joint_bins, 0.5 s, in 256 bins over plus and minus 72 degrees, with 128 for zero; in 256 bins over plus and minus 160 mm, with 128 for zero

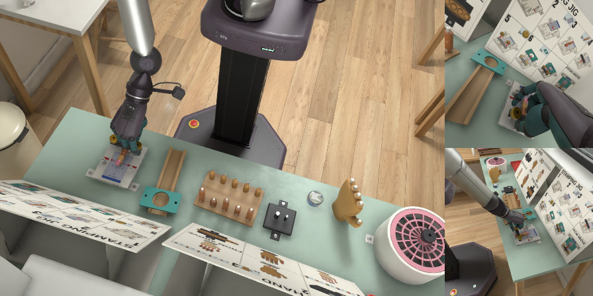R joints 70 63 34 123 3 -25 -56, 419 -180 52, 0 0 -100, 99 -10 0, 10, tips 2 29 124, 28 65 125, 7 43 70, -10 40 63, -21 39 56. Torso joints 747. Base. Camera 909 142 942, -53 -10 -84, -29 95 7

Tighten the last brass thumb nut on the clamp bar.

128 128 128 128 128 128 128 0 133 138 128 125 117 126 128 128 128 128 128 128 128 128 128 128 128 128 128
